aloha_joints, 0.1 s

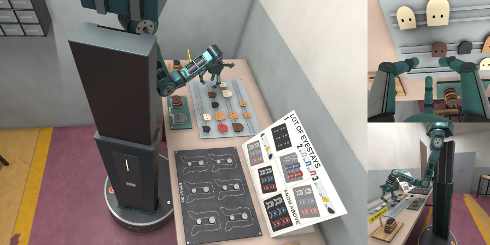R joints 50 12 106 21 -84 150, 375 -287 76, -1 1 -100, -96 27 1, 49, tips 0 -32 152, 28 16 152, -28 16 152. Torso joints 776. Base. Camera -618 -240 979, 60 4 -80, 19 -98 10
[0.868, 0.210, 1.847, 0.371, -1.470, 2.621, 0.33, 0.000, -0.032, 0.152, 0.028, 0.016, 0.152, -0.028, 0.016, 0.152, 0.776, 0.000, 0.000, 0.000]

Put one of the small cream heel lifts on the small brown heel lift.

[0.865, 0.345, 1.572, 0.380, -1.327, 2.568, 0.33, 0.000, -0.032, 0.152, 0.028, 0.016, 0.152, -0.029, 0.017, 0.152, 0.776, 0.000, 0.000, 0.000]
